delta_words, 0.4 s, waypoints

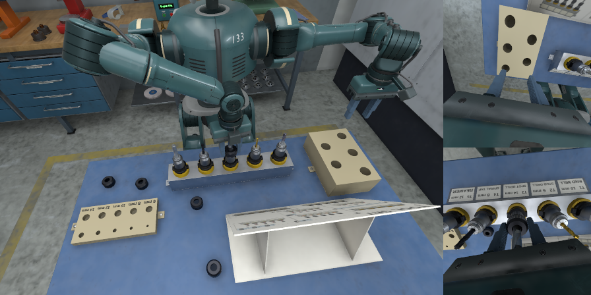R 13 541 441, 0 100 0, 96 0 28, 41. L 398 453 502, 0 100 0, -100 0 -6, 46. Base. Camera 690, -2 77 64, 100 3 0

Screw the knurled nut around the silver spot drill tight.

R up 2 near 1 tipnear 1 cw 50 close 11 L right 0 B500500500
